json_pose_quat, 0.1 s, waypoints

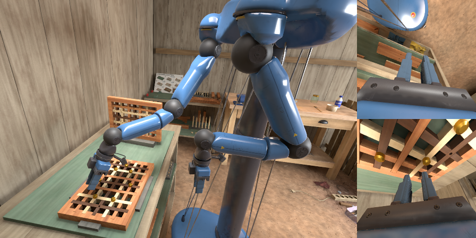R 626 134 917, 42 24 -88, -47 88 2, 25. L 185 199 941, 0 0 -100, 0 100 0, 24. Base. Camera 361 742 1472, -13 -91 -38, -99 12 6
{"right": {"position": [0.626, 0.134, 0.917], "rotation": [0.238, -0.232, 0.941, 0.068], "gripper": 0.025}, "left": {"position": [0.185, 0.199, 0.941], "rotation": [0.000, 0.000, -1.000, 0.002], "gripper": 0.024}, "base": [0.000, 0.000, 0.000]}

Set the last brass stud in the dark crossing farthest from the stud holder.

{"right": {"position": [0.641, 0.074, 0.956], "rotation": [0.212, -0.193, 0.956, 0.064]}, "left": {"position": [0.183, 0.198, 0.942], "rotation": [-0.002, 0.005, -1.000, 0.000]}}
